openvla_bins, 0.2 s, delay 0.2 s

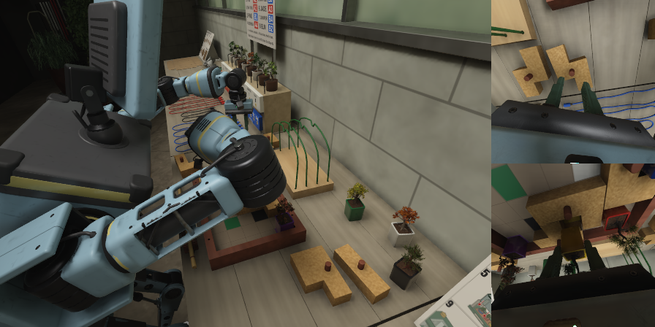R 0 36 812, 57 58 58, -29 -52 80, 42. L -18 -151 1086, 9 83 55, -99 1 15, 34. Base. Camera 601, -8 -83 -56

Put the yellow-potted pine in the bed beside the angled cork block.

128 128 128 128 128 128 74 128 128 128 128 128 128 78 128 128 128
